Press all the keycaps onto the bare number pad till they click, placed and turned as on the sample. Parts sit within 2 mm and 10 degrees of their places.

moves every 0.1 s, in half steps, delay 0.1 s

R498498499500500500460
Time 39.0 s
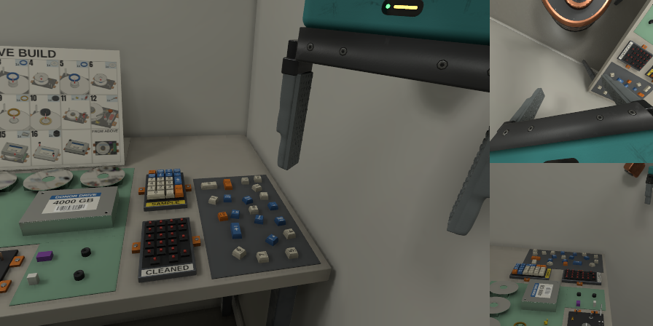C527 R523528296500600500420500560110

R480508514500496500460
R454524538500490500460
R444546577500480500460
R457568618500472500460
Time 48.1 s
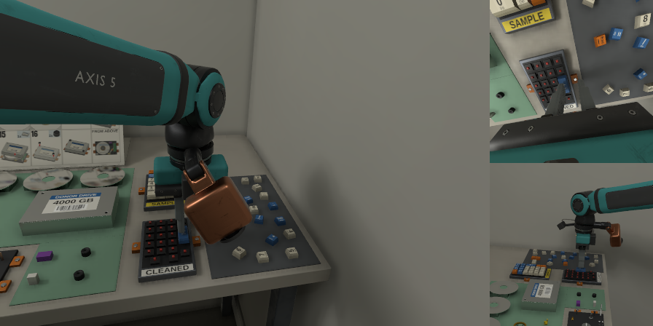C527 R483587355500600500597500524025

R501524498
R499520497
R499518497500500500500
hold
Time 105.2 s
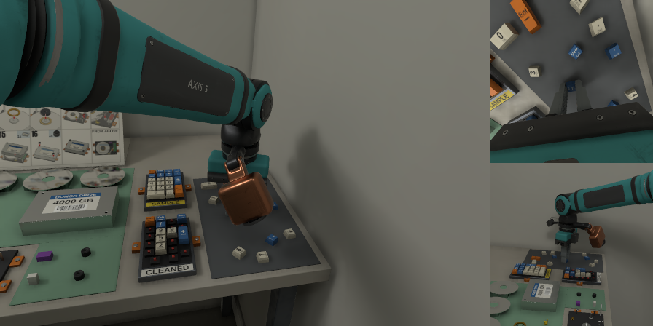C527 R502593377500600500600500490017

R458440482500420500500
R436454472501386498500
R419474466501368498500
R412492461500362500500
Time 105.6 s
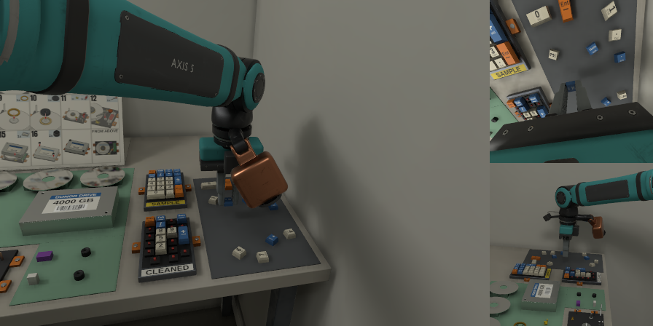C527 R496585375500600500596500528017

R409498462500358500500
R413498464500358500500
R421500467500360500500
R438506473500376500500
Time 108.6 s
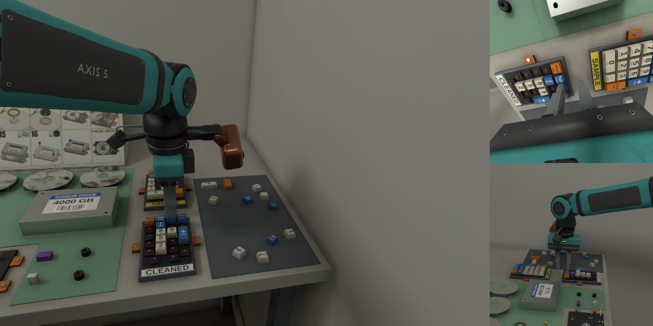C527 R471588369500600500476500597024

R501500498
R504484501502494501500
R518472521502468501500
R534468547502436501500
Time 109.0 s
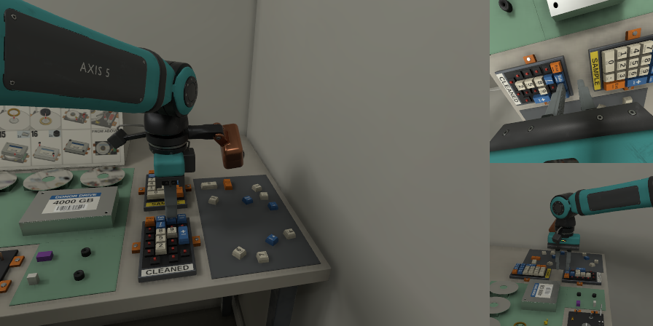C527 R471587369500600500474500597025

R553476577500408500500
R567488597500394500500
R575494609501388498500
R577498609503386499500
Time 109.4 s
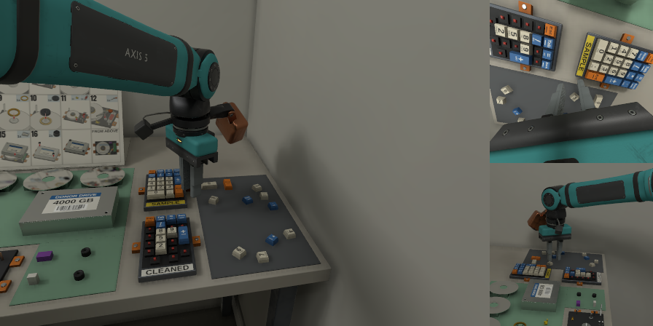C527 R479584381500600499434500576025

R575506604502386501500
R567514595502388501500
R552526574500402500500
R536534552501420498500
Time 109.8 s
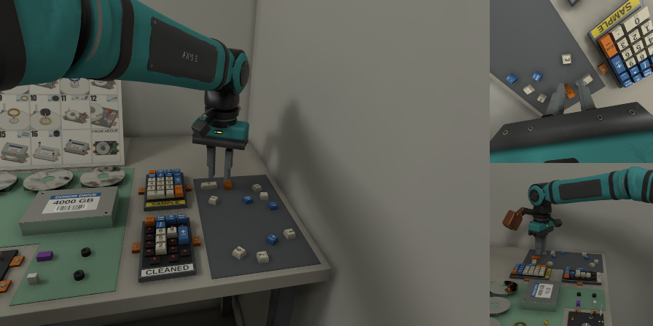C527 R493586401500600500400500509025

R518536526501450498500
R509534510502476501500
R502526501
R501516498
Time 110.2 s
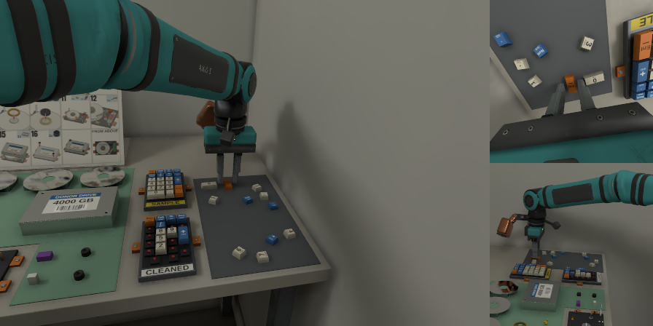C527 R496591406500600500402500480025

R499508497
hold
hold
hold
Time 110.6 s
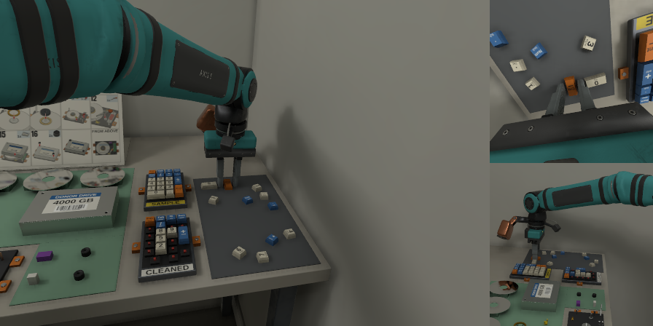C527 R496594406500600500402500480025

R501496498500500500475
hold
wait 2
R501496496
R500482496
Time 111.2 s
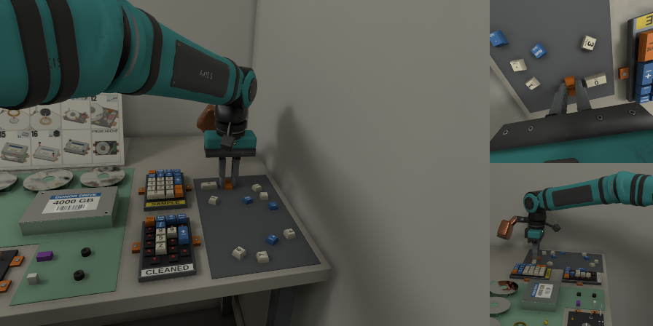C527 R496594406500600500402500480016

R499464491
R492446465
R484440432500498500500
R475452395
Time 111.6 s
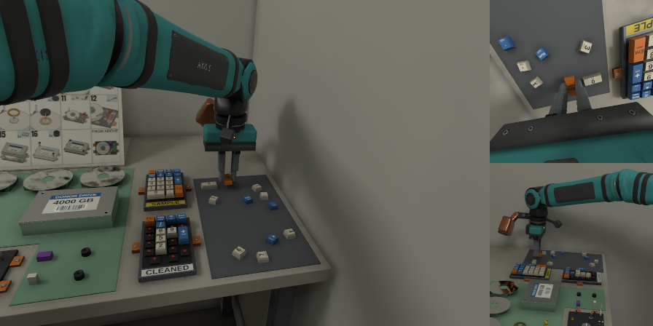C527 R496590405500600500402500480016

R469474369500498500500
R466490355500498500500
R465498351
R465498351500496500500
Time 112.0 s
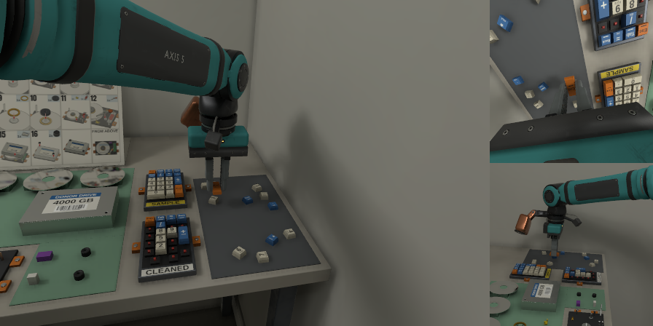C527 R490584382500600501402500479016

R466498353
R466498360
R469500369498498499500
R476506397
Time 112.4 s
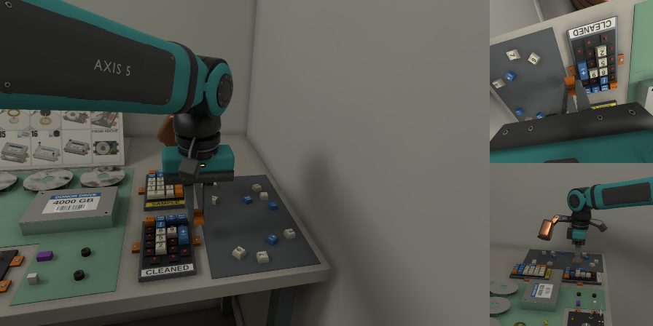C527 R484584357500600501403500477016

R484514428498498499500
R490522462
R495526483
R498522495
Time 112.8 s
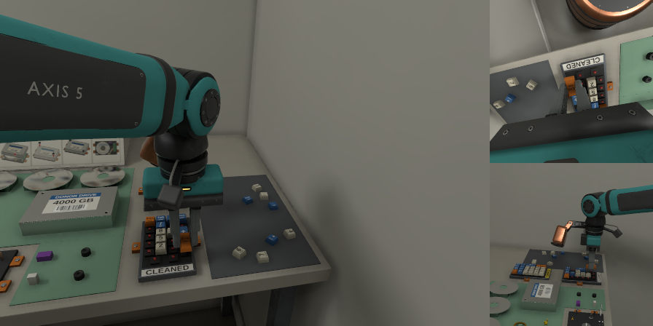C527 R482586345500600500403500476016

R500516500
hold
hold
hold
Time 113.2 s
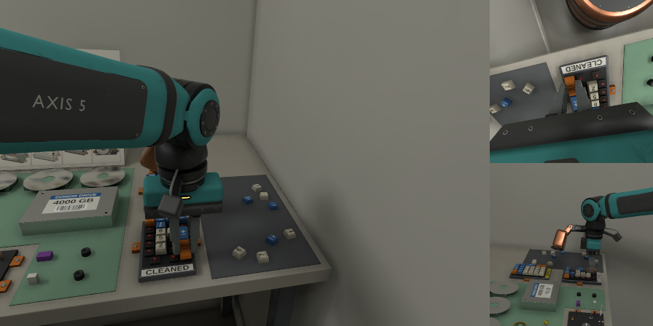C527 R482590345500600500403500476016

R499500497500500500510
R499500497500500500509
hold
hold
hold
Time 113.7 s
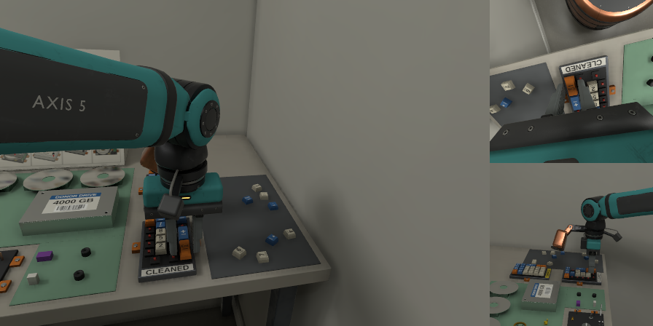C527 R482590345500600500403500476025

hold
R499484497
R503474499
R516474502
R530486507
R528504506
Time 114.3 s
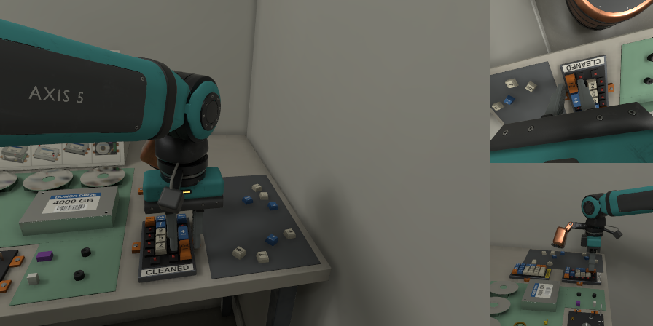C527 R482587345500600500403500476025

R516516502
R504522500
R499524497
R499522497
